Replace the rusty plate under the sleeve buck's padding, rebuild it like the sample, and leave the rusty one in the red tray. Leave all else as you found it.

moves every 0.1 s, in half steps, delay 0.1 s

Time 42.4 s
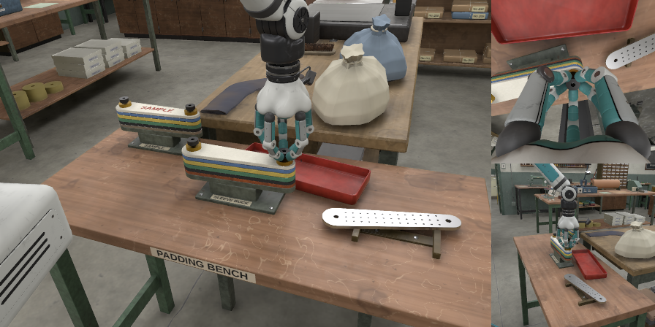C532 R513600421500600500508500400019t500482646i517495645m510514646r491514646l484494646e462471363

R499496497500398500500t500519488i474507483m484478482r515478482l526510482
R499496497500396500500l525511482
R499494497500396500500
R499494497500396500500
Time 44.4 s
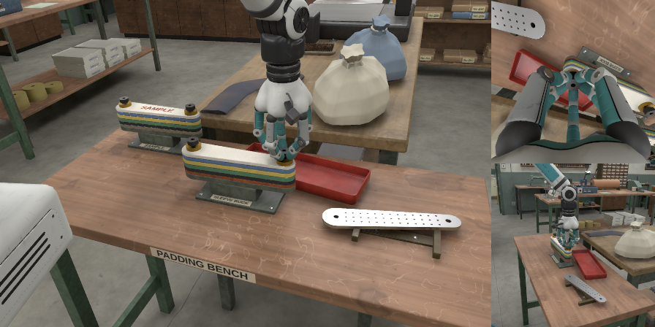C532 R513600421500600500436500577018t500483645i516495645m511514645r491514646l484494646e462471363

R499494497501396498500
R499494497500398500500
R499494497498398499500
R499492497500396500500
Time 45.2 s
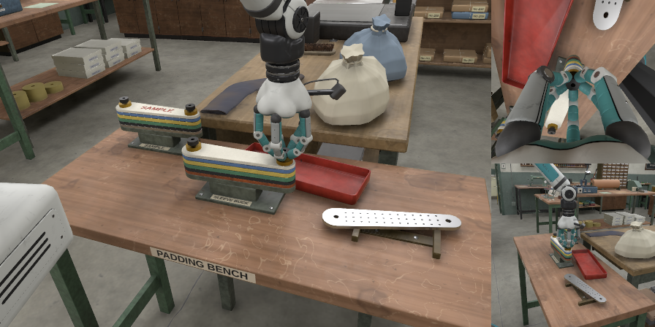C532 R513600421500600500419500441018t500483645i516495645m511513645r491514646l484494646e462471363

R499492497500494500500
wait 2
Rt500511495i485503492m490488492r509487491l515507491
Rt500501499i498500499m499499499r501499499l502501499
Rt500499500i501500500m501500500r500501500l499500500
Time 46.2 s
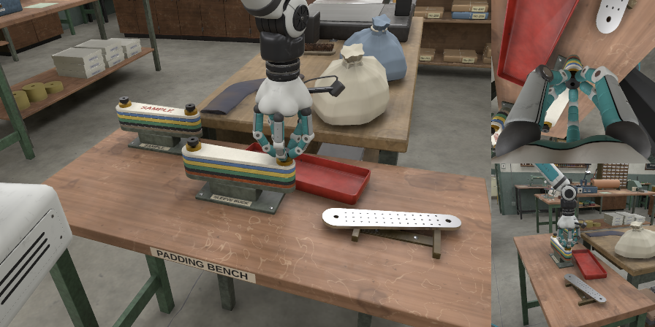C532 R513599421500600500422500438023t500480646i518495646m512515646r489516646l481493647e462470362

R498498499500548500500t500493500i507498501m504507501r494507500l493498500
R499498497500574500500t500492500i506497501
R499498497500594500500t500496501i505498501r496504501
R499498497500602500500
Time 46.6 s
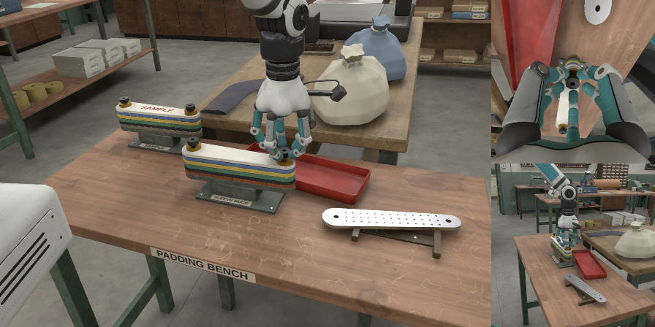C532 R513599421500600500405500468035t500474646i523493646m515520646r485520646l476492646e462471362

R498498499500602500500
R498500499500602500500l500501500
R498500499500604500500
R499498497500604500500
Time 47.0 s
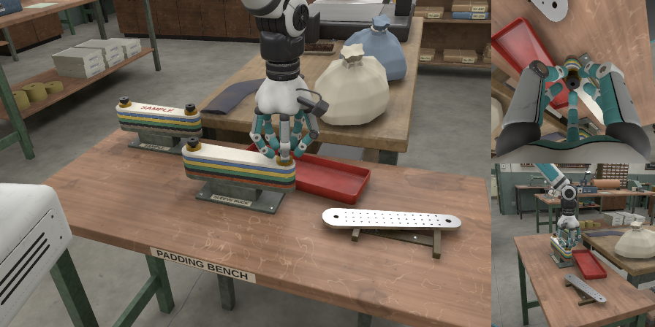C532 R513599421500600500410500543038t500473646i526492646m516522646r484522646l474491646e462471362

R499498497500602500500
R499498497500602500500
R498498499500604500500
R500498500500604500500
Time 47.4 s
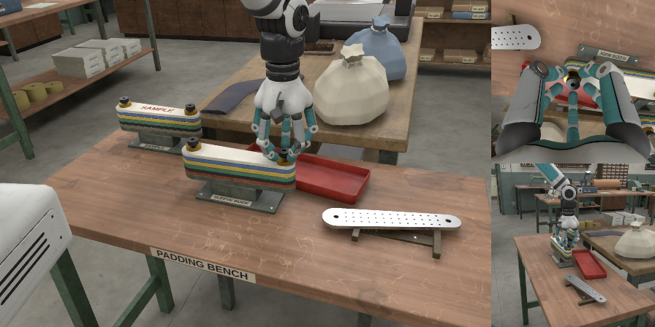C532 R513600421500600500465500594039t500473646i526492646m516522646r484522646l474492646e462471362

R501498498500602500500
R499498497500602500500
R499498497501604498500
R498498499501604498500
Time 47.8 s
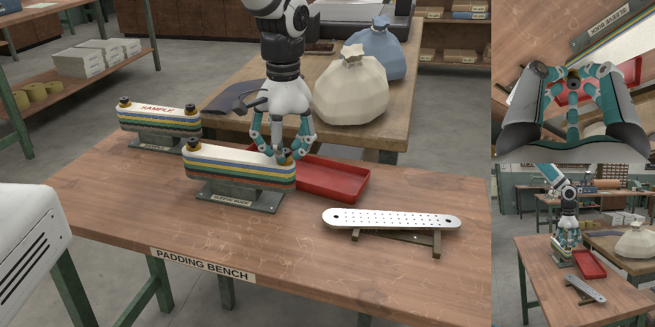C532 R513600421500600500540500592039t500473646i526492646m516522646r484522646l474492646e462471363

R498498499500602500500
R499498497502602501500
R499498497502604501500
R499498497500604500500
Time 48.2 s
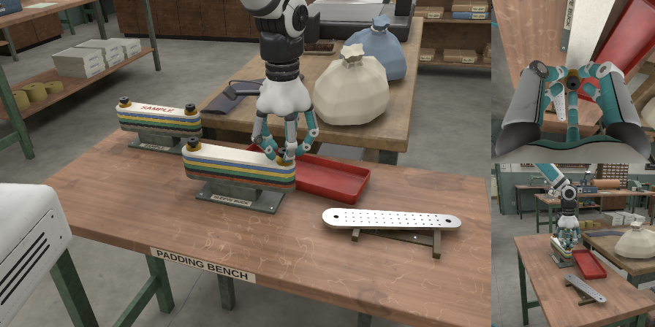C532 R513600421500600500593500538039t500473646i526492646m516522646r484522646l474492646e462471363

R498498499500602500500
R498498499500602500500
R499498497500604500500
R499500497500604500500
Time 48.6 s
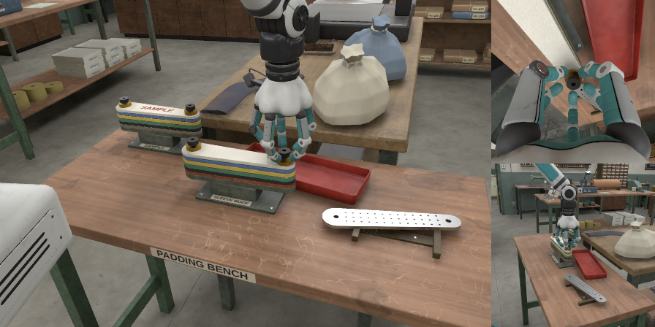C532 R513600421500600500593500463039t500473646i526492646m516522646r484522646l474492646e462471363

R499498497501604498500
R498498499501602498500
R498498499500602500500
R499498497502604501500
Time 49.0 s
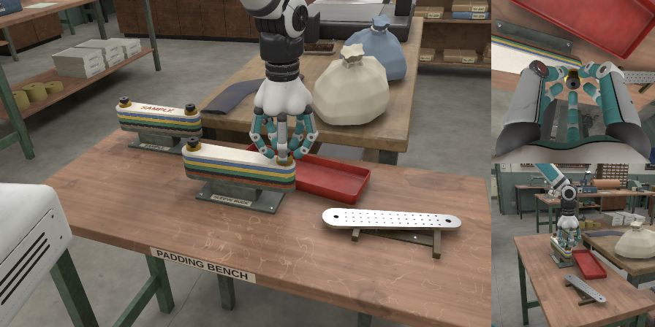C532 R513600421500600500540500408039t500473646i526492646m516522646r484522646l474492646e461471363

R501498498500604500500
R499498497500594500500
R498500499500576500500
R498498499501552498500
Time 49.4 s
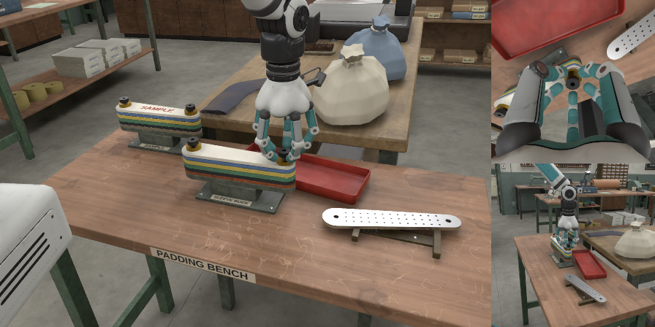C532 R513600421500600500467500406039t500473646i526492646m516522646r484522646l474492646e462471363

R498498499500524500500
hold
hold
hold
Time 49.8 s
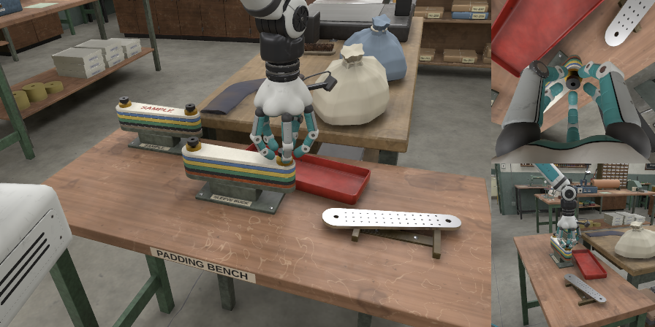C532 R513600421500600500446500416039t500473646i526492646m516522646r484522646l474492646e462471363

Rt500503500i498500500m498498500r502498500l503501500
Rt500506500i495501500m496495500r504495500l506502500
Rt500509500i492503500m494492500r506493500l509503500
R499498497501498498500t500508500i492503500r505494500l505501500
R499498497501496498500t500505498i493503497m495493496r505493496l508502496
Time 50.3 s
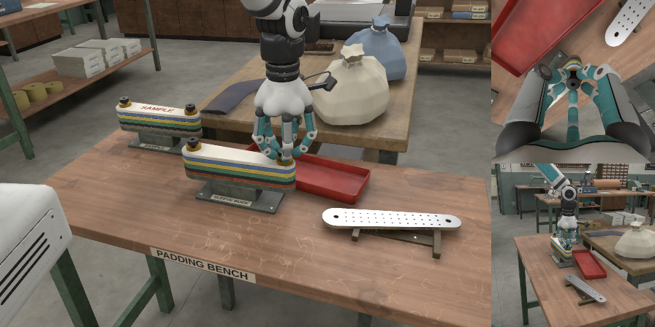C532 R513600421500600500446500416025t500480647i521493646m512517647r488517647l480494647e462471363

R499498497500490500500t500512493i484505491m490486490r510486490l517505490
R499498497500472500500t500518488i476508483m485479483r515479483l525508483
R499496497500450500500t500519488i475508483m485479483r516479483l525509483
R499494497500426500500t500516491i479506486m487482486r514483486l522507486
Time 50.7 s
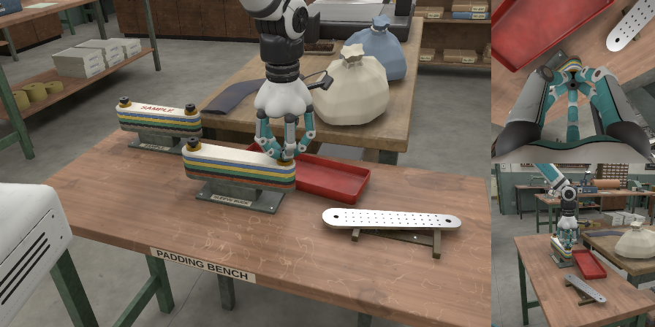C532 R513600421500600500460500408018t500483645i517495645m510513645r489513645l484495645e462471363

R499494497500408500500t500514492i481505488m488485488r512485488l520505488
R498494499500400500500t500516490i478506486m487483486r514483486l522505486
R498494499500396500500t500518489i476507483m485481484r515481484l525506483
R498494499500396500500
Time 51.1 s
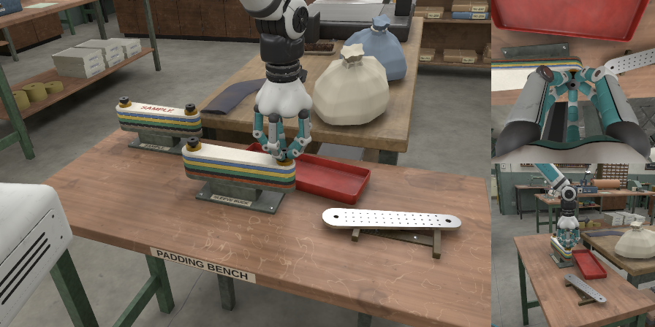C532 R513600421500600500527500404018t500483645i517494645m510513645r490513645l484495645e462471363

R498494499500398500500
R499494497500398500500r516481484
R499494497500396500500
R499494497500396500500
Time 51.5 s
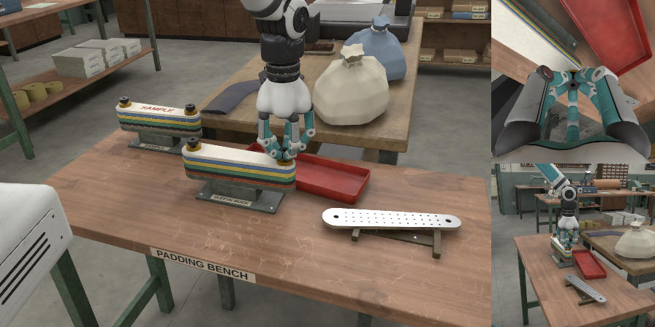C532 R513600421500600500586500450018t500483645i517494645m510513645r490513645l484495645e462471363

R497494497500396500500
R497494497500398500500
R497494497500398500500
R497494497500396500500
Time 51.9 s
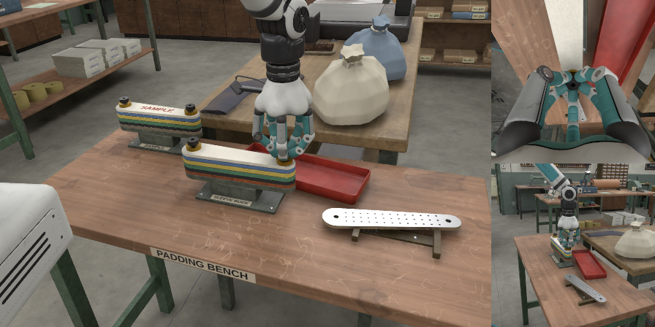C532 R513600421500600500597500524018t500483645i517494645m510513645r490513645l484495645e462471362

R497494497500396500500
R497494497500396500500r516481484l525505484
R497494497500396500500
R497494497498398499500
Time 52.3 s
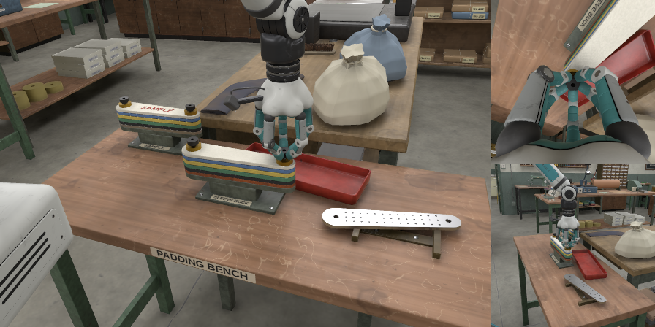C532 R513600421500600500561500580018t500483645i517494645m510513645r490513645l484495645e462471362

R497494497498398499500
R497494497500396500500
R499494497500396500500
R499494497500398500500
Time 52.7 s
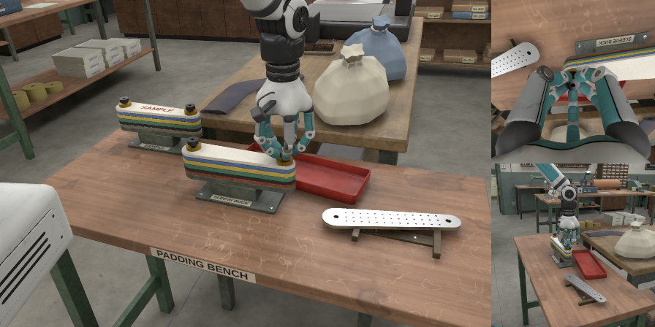C532 R513600421500600500478500598018t500483645i517494645m510513645r490513645l484495645e462471363

R497496497500398500500l525504483
R499500497500396500500
R498500499500396500500
R498500499500396500500
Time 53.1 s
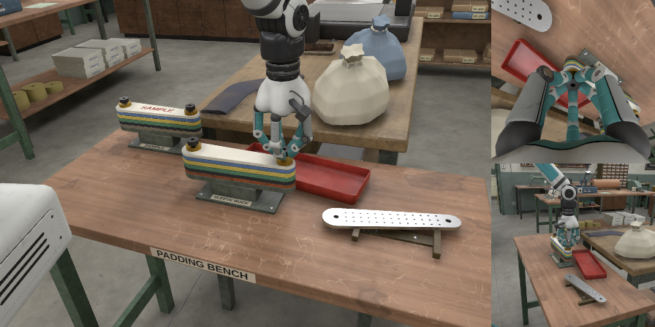C532 R513599421500600500417500555018t500483645i517494645m510513645r490513645l484495645e462471362

R499498497500398500500
R499496497500398500500
R499496497500396500500
R499496497501406498500r517482484l526504483
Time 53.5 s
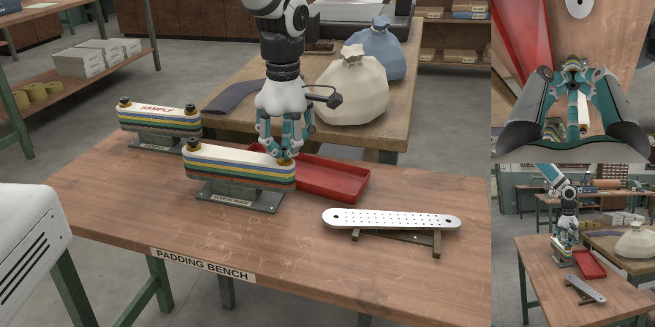C532 R513600421500600500400500491018t500483645i517494645m510513645r490513645l484495645e462471362

R499496497501424498500
R498496499500448500500
R498496499500476500500
R499498497500494500500t500516490i478507485m486483486r515484486l523502485
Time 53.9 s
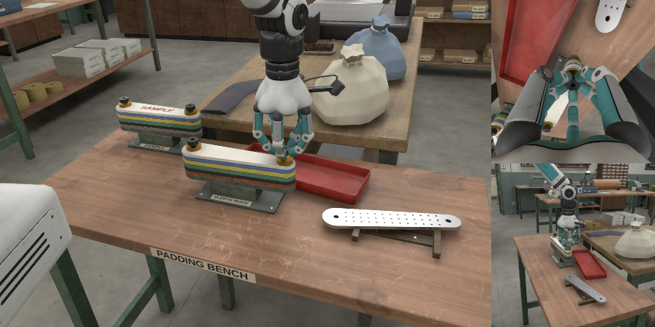C532 R513599421500600500421500439018t500483645i517494645m510513645r490514645l484495645e461470362

R499498497t500512493i483505490m490488491r512489491l518500490
hold
R498492499500504500500l518501490
R498482499500510500500t500513493
